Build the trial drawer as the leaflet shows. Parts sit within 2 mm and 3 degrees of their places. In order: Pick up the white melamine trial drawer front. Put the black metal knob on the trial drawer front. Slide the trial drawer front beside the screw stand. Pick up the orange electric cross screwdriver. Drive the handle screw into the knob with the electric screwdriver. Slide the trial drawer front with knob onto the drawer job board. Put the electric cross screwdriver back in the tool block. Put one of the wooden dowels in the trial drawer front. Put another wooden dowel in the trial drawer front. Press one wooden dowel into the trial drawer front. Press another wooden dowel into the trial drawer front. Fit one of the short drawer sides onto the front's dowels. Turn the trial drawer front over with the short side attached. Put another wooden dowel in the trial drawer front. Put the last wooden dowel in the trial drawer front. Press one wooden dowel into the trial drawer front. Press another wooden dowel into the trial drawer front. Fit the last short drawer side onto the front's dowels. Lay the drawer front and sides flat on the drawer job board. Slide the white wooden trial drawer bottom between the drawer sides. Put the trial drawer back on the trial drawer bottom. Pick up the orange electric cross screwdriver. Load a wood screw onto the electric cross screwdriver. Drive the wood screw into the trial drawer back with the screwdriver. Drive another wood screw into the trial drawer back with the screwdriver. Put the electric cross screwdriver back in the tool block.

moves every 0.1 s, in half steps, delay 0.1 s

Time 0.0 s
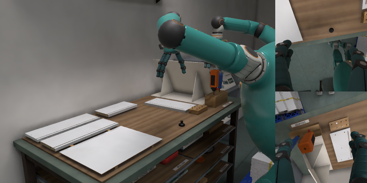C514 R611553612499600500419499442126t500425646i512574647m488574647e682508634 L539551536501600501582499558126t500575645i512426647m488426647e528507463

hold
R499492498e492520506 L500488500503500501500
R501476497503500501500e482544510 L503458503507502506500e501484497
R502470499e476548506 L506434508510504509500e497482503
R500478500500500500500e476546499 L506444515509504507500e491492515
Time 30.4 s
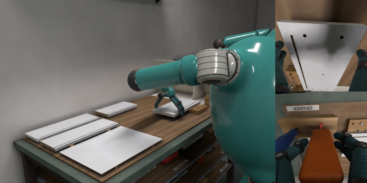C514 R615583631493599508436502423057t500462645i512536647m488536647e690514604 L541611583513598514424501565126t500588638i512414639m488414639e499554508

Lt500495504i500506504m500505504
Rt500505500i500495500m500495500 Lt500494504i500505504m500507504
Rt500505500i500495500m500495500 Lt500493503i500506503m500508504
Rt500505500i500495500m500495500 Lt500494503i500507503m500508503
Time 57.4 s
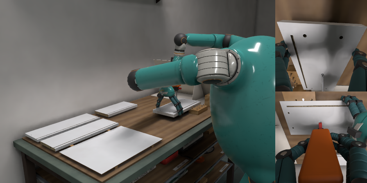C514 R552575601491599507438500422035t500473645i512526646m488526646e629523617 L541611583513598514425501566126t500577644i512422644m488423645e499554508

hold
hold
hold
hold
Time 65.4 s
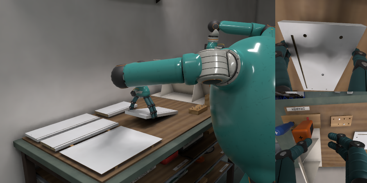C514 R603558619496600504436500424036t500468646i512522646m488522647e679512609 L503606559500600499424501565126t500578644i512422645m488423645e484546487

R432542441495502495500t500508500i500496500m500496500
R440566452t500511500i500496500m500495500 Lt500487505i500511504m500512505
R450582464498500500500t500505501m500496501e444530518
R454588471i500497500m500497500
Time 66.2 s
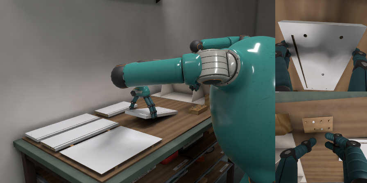C514 R579587599501600500435500424018t500481645i512517647m488516647e650527620 L503606559501600500424501565126t500578644i512423645m488424646e484546487

R474552487t500505499i500496499m500496499
R493516495t500501500i500499500m500499500
R500500500t500503499i500497499m500498499
Rt500498501i500502501m500503501
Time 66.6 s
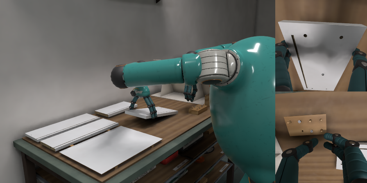C514 R573599596500600500434500424010t500486644i512513646m488512646e643534620 L503606559501600500424501565126t500578644i512423645m488424646e484546487

R500500500
Rt500498501i500502501
E509499
E533495
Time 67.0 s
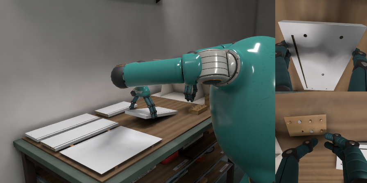C514 R573599596500600500434500424013t500484645i512515647m488515647e644534620 L503606559501600500424501565126t500578644i512423645m488424646e484546487

E564490
E590486
E598485
E585487
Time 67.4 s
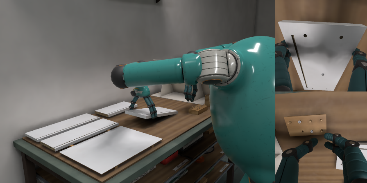C514 R573599596500600500434500424014t500484645i512515647m488515647e644534620 L503606559501600500424501565126t500578644i512423645m488424646e484546487

E555491
hold
hold
hold
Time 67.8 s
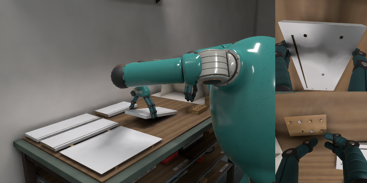C514 R573599596500600500434500424014t500484645i512515647m488515647e644534620 L503606559501600500424501565126t500578644i512423645m488424646e484546487

Lt500486505i500509503m500511503
hold
hold
R500534497
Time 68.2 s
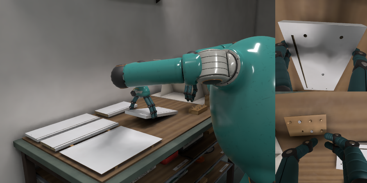C514 R573599596500600500434500424014t500484645i512515647m488515647e644534620 L503606559501600500424501565126t500578644i512423645m488424645e484546487

R501564496e493526499
R503558497
R500530500
R498514499
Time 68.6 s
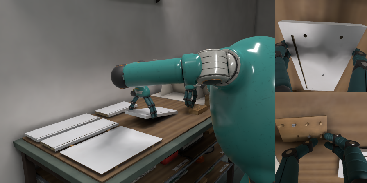C514 R573609596500600500434500424014t500484645i512515647m488515647e643538620 L503606559500600500424501565126t500578644i512423645m488424645e484546487

R500504500
hold
hold
hold
R502504501i500501500
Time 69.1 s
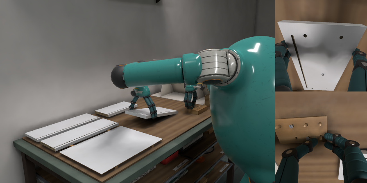C514 R573610595500600500435500424013t500484645i512515646m488515646e643539620 L503606559500600500424501564126t500578644i512423645m488424645e484546487

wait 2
R504504501t500500501
R504506501
hold
Rt500499501
Rt500498501
hold
Rt500504500i500496500m500496500
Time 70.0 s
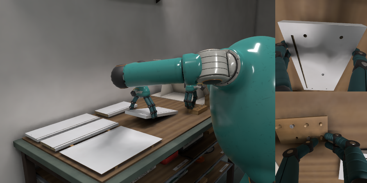C514 R573610596500600500434500424013t500485645i512515646m488516647e643539620 L503606559500600500424501564126t500578644i512423645m488424645e484546487

Rt500505500m500495500
Ri500495500
Rt500505500i500495500m500495500
Rt500505500i500495500m500495500
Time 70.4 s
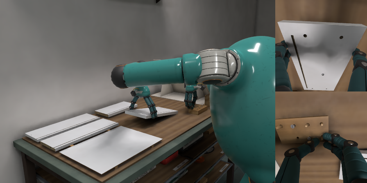C514 R573610596500600500434500425006t500488646i512511646m488512647e643539620 L503606559500600500424501564126t500578644i512423645m488424645e484546487

Rt500505500i500495500m500495500
Rt500505500i500500499m500495500
Rt500502499i500498499m500499499
Rt500504497i500496498m500498498
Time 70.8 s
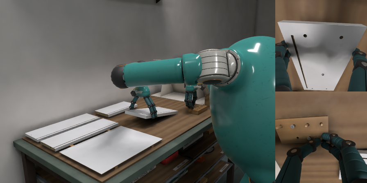C514 R573610596500600500434500425000t500492646i512509647m488506647e643539620 L503606559500600500424501564126t500578644i512423645m488424645e484546487

Rt500503498i500494498
Rt500504498m500498499
hold
hold
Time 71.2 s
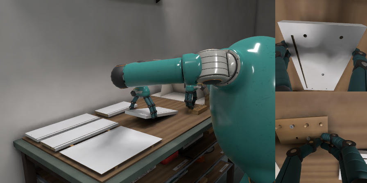C514 R573610596500600500434500424000t500493644i512508646m488505645e643539620 L503606559500600500424501564126t500578644i512423645m488424645e484546487

R502498501
R502490501
R500490500
hold
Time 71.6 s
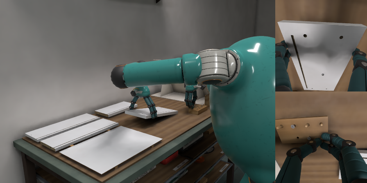C514 R573609596500600500434500424000t500493644i512508646m488505645e643538620 L503606559500600500424501565126t500578644i512423645m488424645e484546487

hold
hold
R500490500
R500476500
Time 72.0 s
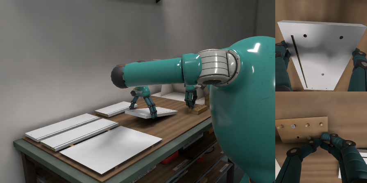C514 R573609596500600500434500424000t500493644i512508646m488505645e643538620 L503606559500600500424501565126t500578644i512423645m488424645e484546487

R496458502
R485446503499500502500t500502499
R454460508493500505500
R423486510491500508500
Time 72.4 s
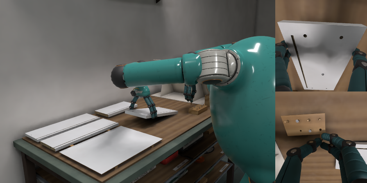C514 R570599596498600499435498424000t500493644i512508646m488505645e643534620 L503606559500600500424501565126t500578644i512423645m488424645e484546487

R409498511488500511500
R409502511488500511500
R417510511489500509500
R429520505492500509500t500503499i500495498
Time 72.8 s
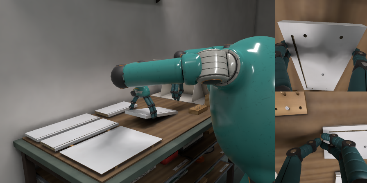C514 R551599598492599490435487425000t500493644i512508646m488504645e631537619 L503606559500600500424501565126t500578644i512423645m488424645e484546487

R457532500495500506500e471518491
R483540496
R495526496
hold
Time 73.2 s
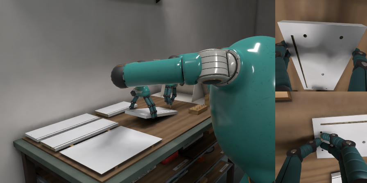C514 R543606598489598486436482426000t500493645i512508646m488504645e623542617 L503606559500600500424501565126t500578644i512423645m488424645e484546487

R500500500
hold
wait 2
R502502501496500505500
R502506501492500506500
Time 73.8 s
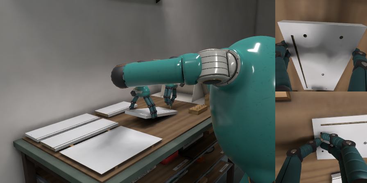C514 R543606598489598486436482426000t500493645i512508646m488504645e623542616 L503606559500600500424501565126t500578644i512423645m488424645e484546487

R503508500490500505500
R502506501490500505500
R500506500
R501508498497500500500
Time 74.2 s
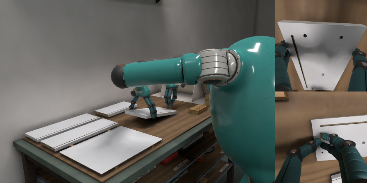C514 R543607598484597480437475427000t500493645i512508646m488504645e627545617 L503606559500600500424501565126t500578644i512423645m488424645e484546487

R500510497
R498508499
hold
R500504500t500502499
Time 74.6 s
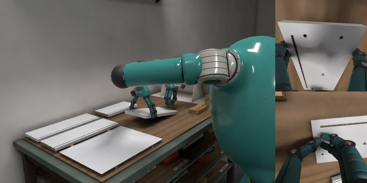C514 R543609598484596479437474427000t500493645i512508646m488504645e627546617 L503606559500600500424501565126t500578644i512423645m488424645e484546487

Rt500501500i500499500
Rt500499500i500501500m500501500
Rt500498500i500503500m500503500
Rt500496500i500504500m500504500
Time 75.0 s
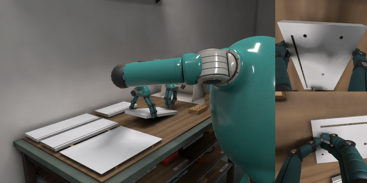C514 R543609598484596479437474427000t500492645i512508646m488504645e627546617 L503606559500600500424500565126t500578644i512423645m488424645e484546487

Rt500495500i500504500m500505500
Rt500494500i500505500m500507501
Ri500503500m500506501
Rm500505501
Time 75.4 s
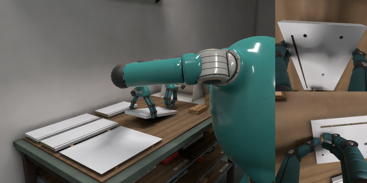C514 R543609598484596479437474427006t500487645i512513646m488509645e627546617 L503606559500600500424501565126t500578644i512423645m488424645e484546487

Rt500498501m500503501
R500496500
R502482501
R503468505
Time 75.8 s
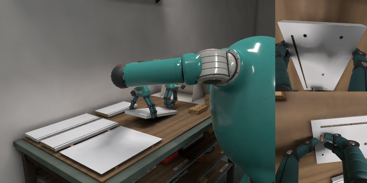C514 R543609598484596479437474427013t500484645i512514646m488514646e627546617 L503606559500600500424501565126t500578644i512423645m488424645e484546487

R505462507
R505464504
R503478503
hold
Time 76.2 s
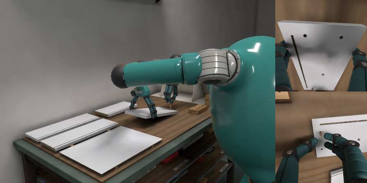C514 R544601599484596479437474427013t500484646i512514646m488514646e628542618 L503606559500600500424501565126t500578644i512423645m488424645e484546487

R500500500
hold
hold
R528490492505500497500
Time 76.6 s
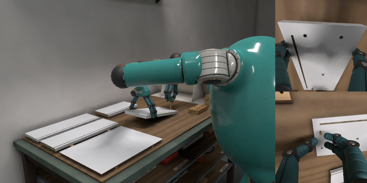C514 R544601599484596479437474427013t500484646i512514646m488514646e628542618 L503606559500600500424501565126t500578644i512423645m488424645e484546487

R556484484509500492500
R574488482513500490500e543470508
R581498480515500489500
R579502478513500488500
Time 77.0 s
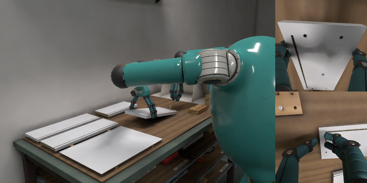C514 R554598597489598486436482426013t500484646i512514646m488514646e635538619 L503606559500600500424501565126t500578644i512423645m488424645e484546487

R581506480513500488500
R582502478515500489500
R576502479512500489500
R547502488507500492500
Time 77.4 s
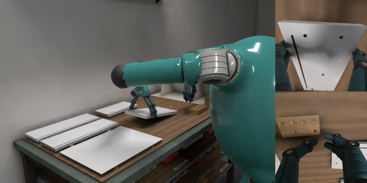C514 R572599592496600497434495425013t500484646i512514646m488514646e645534620 L503606559500600500424501564126t500578644i512423645m488424645e484546487

hold
hold
hold
R498532499
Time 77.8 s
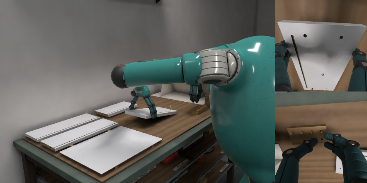C514 R579599591500600500434500425013t500484646i512514646m488514646e647533620 L503606559500600500424501564126t500578644i512423645m488424645e484546487

R498562499
R500558500
R500532500
R500512500
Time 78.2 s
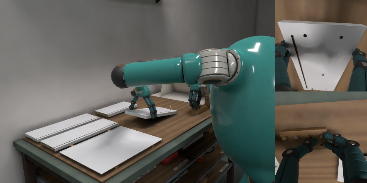C514 R578609591500600500434500425013t500484646i512514646m488514646e647539620 L503606559500600500424501564126t500578644i512423645m488424645e484546487

R500504500
hold
hold
hold
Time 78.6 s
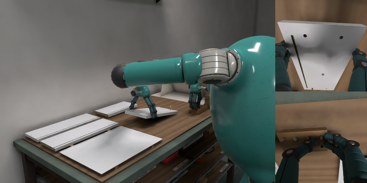C514 R578610591500600500434500425013t500484645i512514646m488514646e646539620 L503606559500600500424501564126t500578644i512423645m488424645e484545487

R502504501
Rt500499500
Rm500501500
hold
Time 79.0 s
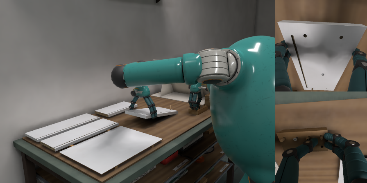C514 R578610591500600500434500425013t500485645i512514646m488515646e647539620 L503606559500600500424501564126t500578644i512423645m488424645e484546487

Ri500501500
Rm500501501
hold
Rt500498501i500501501
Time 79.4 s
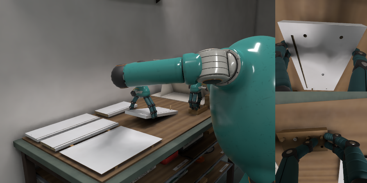C514 R578610591500600500434500425013t500485645i512515646m488515646e647539620 L503606559500600500424501564126t500578644i512423645m488424645e484546487

hold
hold
Rt500504500i500495500m500496500
hold
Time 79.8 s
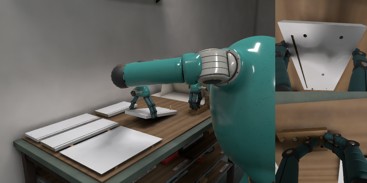C514 R578610591500600500434499425013t500484645i512515647m488514646e647539620 L503606559500600500424501564126t500578644i512423645m488424645e484546487

R503504500501500498500t500505500i500495500m500495500
Rt500505500i500495500m500495500
Rt500504500i500495500m500495500
R502504501t500505500i500495500m500495500
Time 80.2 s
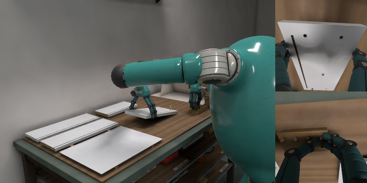C514 R579610591500600500434500425004t500489645i512510647m488510646e647539620 L503606559500600500424501564126t500578644i512423645m488424645e484546487

Rt500505500i500495500m500495500
Rt500501499i500498499m500499499
Rt500504498i500496498m500498499
hold
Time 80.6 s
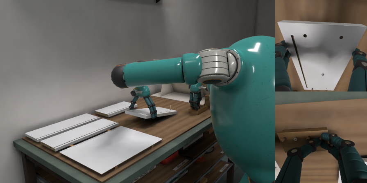C514 R579610591500600500434500425000t500492646i512508647m488505646e647539620 L503606559500600500424501564126t500578644i512423645m488424645e484546487

Rt500505498i500495498m500498499
hold
R500500500
R500492500e499488502
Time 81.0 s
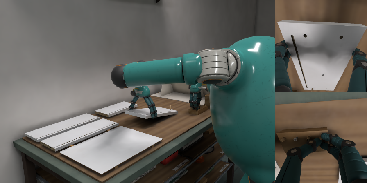C514 R579610591500600500434500425000t500493645i512508646m488504645e647539620 L503606559500600500424501564126t500578644i512423645m488424645e484546487

R500488500
hold
hold
hold
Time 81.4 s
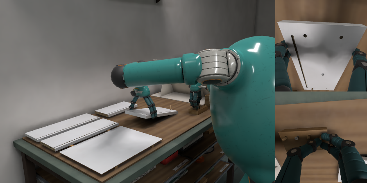C514 R579609591500600500434500425000t500493645i512508647m488504645e646538620 L503606559500600500424501565126t500578644i512423645m488424645e484546487

R500488500t500501500i500496499m500500501
R499474502
R486454507499500502500
R468444512497500503500t500502499
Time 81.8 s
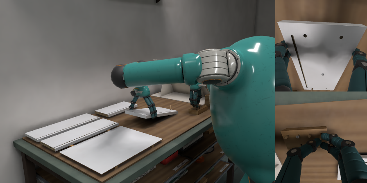C514 R578606591500600500434500425000t500492645i512508647m488504646e647536620 L503606559500600500424501565126t500578644i512423645m488424645e484546487

R437462525495500503500
R410488534492500506500
R401502539491500508500
R400502540492500509500 Lt500487505i500510504m500512505
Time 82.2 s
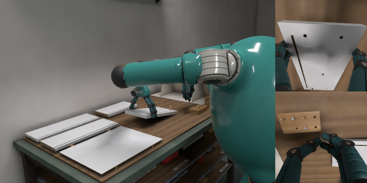C514 R566598596497600496434495425000t500492645i512508647m488504646e639535620 L503606559500600500424501564126t500578644i512423645m488424645e484546487

R400502540493500508500e427510487
R401502539493500508500t500503499i500495498m500499499e423508482
R402506537493500508500t500504499i500494498
R412514532495500509500m500498499
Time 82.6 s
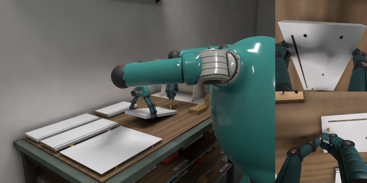C514 R544598604492599489435487425000t500492645i512508647m488504646e623538617 L503606559500600500424501565126t500578644i512423645m488424646e484546487

R444534516498500506500t500505498
R476542500i500493497
R494530498t500504498i500494497
Rt500502499i500495498m500500499
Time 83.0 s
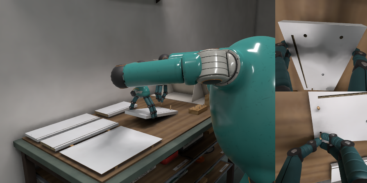C514 R531604608489598486436482426000t500493645i512507647m488503646e612543612 L503606559501600500424501565126t500578644i512423645m488424646e484546487

Rm500500499
Rm500500501
R500502500m500500501
R499504502497498497500
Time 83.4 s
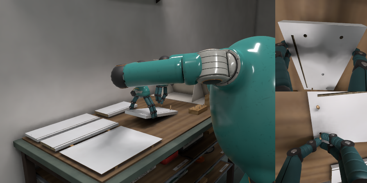C514 R530606608488598487435482426000t500492645i512507647m488504645e612543612 L503606559501600500424501565126t500578644i512423645m488424646e484546487

R496506502494498495500
R496506502492498493500
R497506500495498493500
R499506502
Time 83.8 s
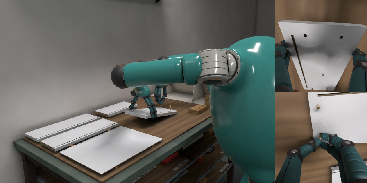C514 R530607608492598483436482426000t500492645i512507647m488504646e609544611 L503606559501600500424501565126t500578644i512423645m488424646e484546487

R498508499498500499500
R500510500
R500508500
R500506500
